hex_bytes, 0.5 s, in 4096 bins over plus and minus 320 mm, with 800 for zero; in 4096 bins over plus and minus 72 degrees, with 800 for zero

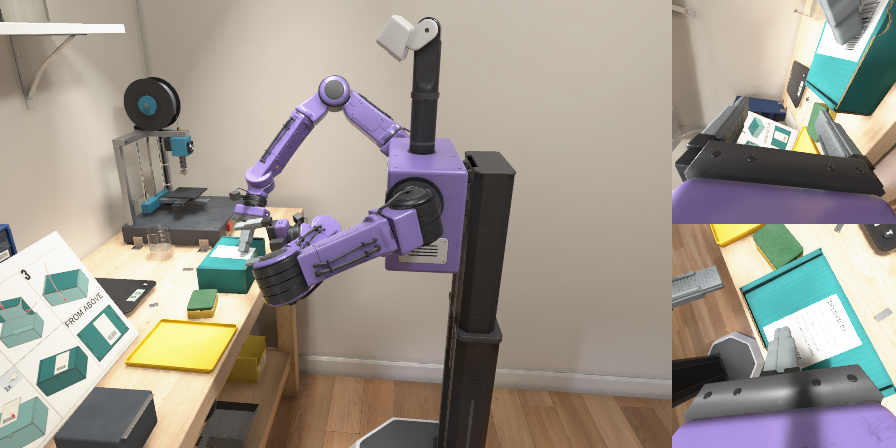R -271 579 1257, -21 82 -54, -93 0 36, 0. L -240 514 1139, -98 18 11, 19 98 2, 94. Base. Camera 670, 0 37 93, 100 1 0

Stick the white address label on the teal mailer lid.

7F6800811800800800FFF8017FC804800800800000800800800
